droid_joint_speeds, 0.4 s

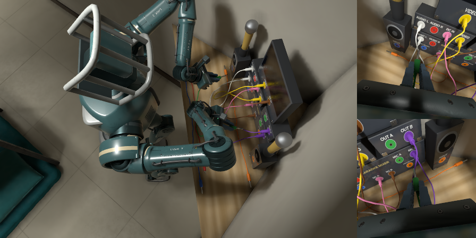R joints 110 9 -130 121 48 -82 -43, 458 -82 940, 73 -20 -65, -25 -97 2, 13. L joints 117 26 -130 138 44 -84 -47, 423 146 986, 74 17 -65, 21 -98 -1, 13. Torso joints 406. Base. Camera 247 -410 1981, -1 35 -94, 99 -10 -5

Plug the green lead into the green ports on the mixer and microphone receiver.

[-0.38, 0.29, 0.11, -0.40, -0.52, 0.42, -0.68, 1.00, 0.06, 0.20, 0.12, 0.00, -0.09, 0.29, -0.48, 1.00, -0.003, 0.000, 0.000, 0.000]
